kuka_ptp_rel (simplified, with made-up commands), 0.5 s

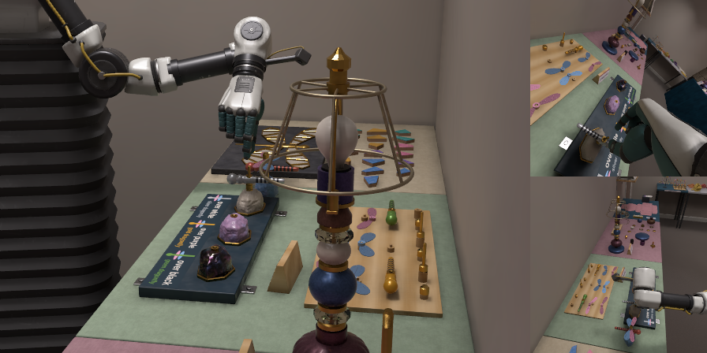R joints 25 5 77 -35 -109 93, 451 -373 137, -3 -2 -100, -26 -96 2, 9, tips 15 30 124, 15 64 126, 7 44 74, -10 40 66, -21 39 60. Torso joints 418. Base. Camera 343 -1755 526, 10 95 -30, 99 -10 0

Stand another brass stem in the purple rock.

PTP_REL {A1 -0.01, A2 0.18, A3 -0.06, A4 0.25, A5 0.07, A6 0.02}
GRIP(8.3)
SET_base({forward -9.5, left -37.0, turn_left 2.82})
